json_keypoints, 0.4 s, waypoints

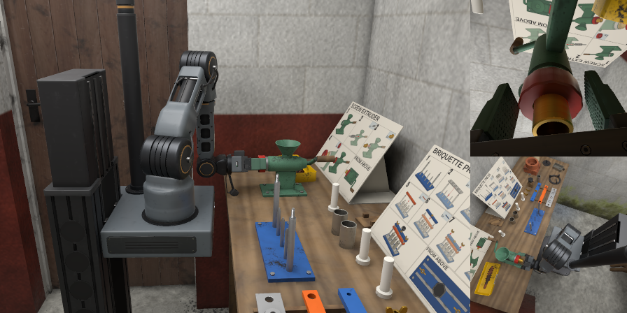R 339 271 905, 100 5 0, -4 93 -38, 73. Base. Camera 213 -995 1366, 3 95 -32, 100 -3 1
{"arm": {"points": [219.2, 266.0, 904.8, 341.1, 228.6, 922.1, 337.1, 314.4, 887.1]}, "base": [0.0, 0.0, 0.000]}

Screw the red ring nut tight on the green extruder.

{"arm": {"points": [218.7, 267.2, 904.5, 338.9, 261.9, 950.2, 338.4, 281.7, 859.6]}, "base": [0.0, 0.0, -0.001]}
